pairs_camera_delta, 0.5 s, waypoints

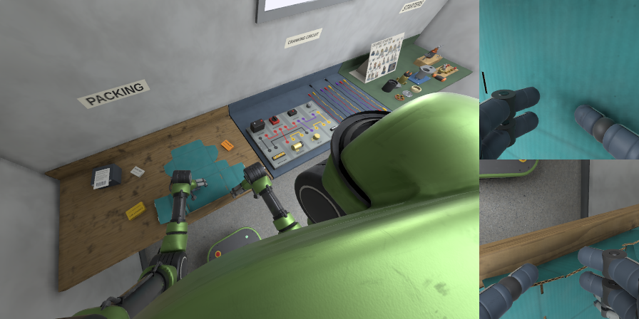R -11 179 845, -55 58 61, -70 8 -71, 33, tips 0 -26 146, 12 24 146, -12 24 147. L -225 158 937, 40 16 90, -79 55 25, 29, tips 0 22 144, 12 -24 147, -12 -24 147. Base. Camera 920, 0 -50 -87

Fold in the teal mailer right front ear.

R: position x=+1 y=+8 z=+28 rotation rx=-0.1 ry=+0.1 rz=-0.1 grip=+1 thumb thumb_x=+0 thumb_y=+0 thumb_z=+0 index index_x=+0 index_y=+1 index_z=+0 middle middle_x=+0 middle_y=+0 middle_z=+0 | L: position x=+2 y=+3 z=+4 rotation rx=-0.1 ry=+0.2 rz=+0.0 grip=+8 thumb thumb_x=+0 thumb_y=+7 thumb_z=+3 index index_x=+0 index_y=+0 index_z=+0 middle middle_x=+0 middle_y=+0 middle_z=+0 | base forward=+0 left=+0 turn_left=+0.0
